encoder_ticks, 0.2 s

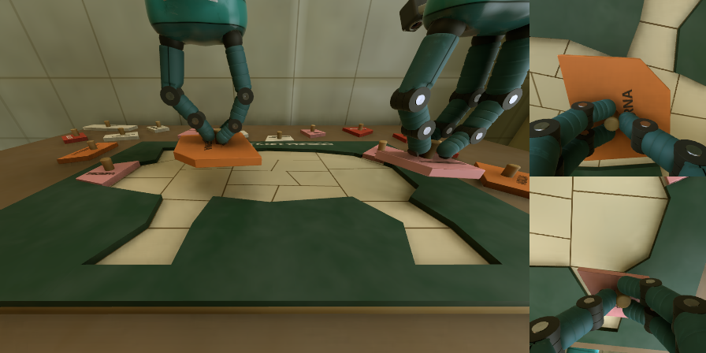R joints 114 74 -83 131 -79 80 -19, 370 -169 82, -1 0 -100, 18 -98 0, 2, tips 0 -9 145, 12 8 147, -12 11 146. L joints 108 52 -73 115 96 -89 4, 416 62 82, 1 0 -100, -13 99 0, 1, tips 0 9 146, 12 -10 147, -12 -9 147. Torso joints 426. Base. Head 0 28. Camera 193 0 133, 88 0 -47, 0 -100 0
3342,2895,1099,3544,1148,2959,1827,2,0,-9,145,12,8,147,-12,11,146,3280,2634,1221,3352,3141,1031,2098,1,0,9,146,12,-10,147,-12,-9,147,426,0,0,2048,2047,2367

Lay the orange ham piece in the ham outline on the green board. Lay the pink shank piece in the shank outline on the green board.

3337,2854,1082,3564,1118,2934,1874,0,0,-6,144,12,5,146,-12,9,146,3289,2592,1217,3320,3136,1029,2072,0,0,4,144,12,-6,146,-12,-6,146,425,0,0,2048,2047,2367
